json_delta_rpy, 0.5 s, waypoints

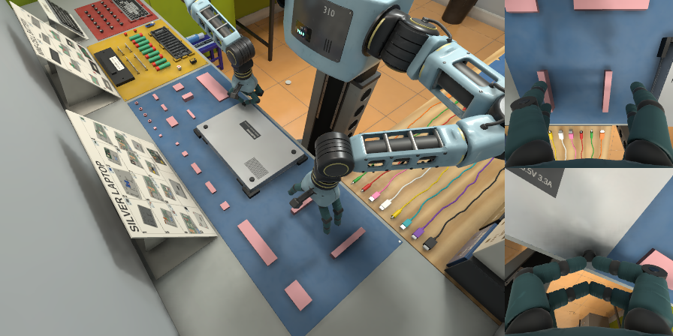R 259 -149 44, -12 -7 -99, 48 -88 0, 5, tips 19 -10 109, 19 11 110, -19 6 107, -19 -5 107. L 405 323 111, 1 0 -100, -4 -100 0, 112, tips 19 66 131, 19 -66 131, -19 -66 131, -19 66 131. Base. Camera 703 467 750, -33 -44 -84, -78 62 -2

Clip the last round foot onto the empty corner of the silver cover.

{"right": {"position": {"x": 0.2, "y": 1.0, "z": -10.8}, "grip": 0.00, "thumb": {"thumb_x": 0.0, "thumb_y": 8.0, "thumb_z": -6.1}, "index": {"index_x": 0.0, "index_y": -13.0, "index_z": -10.5}, "middle": {"middle_x": 0.0, "middle_y": -6.8, "middle_z": -4.8}, "ring": {"ring_x": 0.0, "ring_y": 6.8, "ring_z": -4.8}}, "left": {"position": {"x": 0.2, "y": 0.0, "z": -0.2}, "index": {"index_x": 0.0, "index_y": 0.1, "index_z": 0.1}, "middle": {"middle_x": 0.0, "middle_y": 0.1, "middle_z": 0.1}, "ring": {"ring_x": 0.0, "ring_y": -0.9, "ring_z": -0.3}}}
